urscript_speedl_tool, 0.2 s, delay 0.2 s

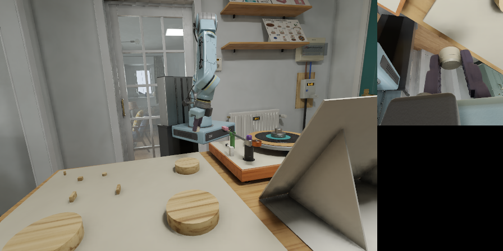R 32 150 737, -24 96 11, -43 0 -90, 27. Base. Camera 287, -1 19 98, 100 5 0

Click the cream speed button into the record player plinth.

speedl(in_tool([0.162, -0.154, -0.077, 0.00, 0.00, 0.00]), a=5)
rq_move(255)
set_base([0.000, 0.000, 0.00])
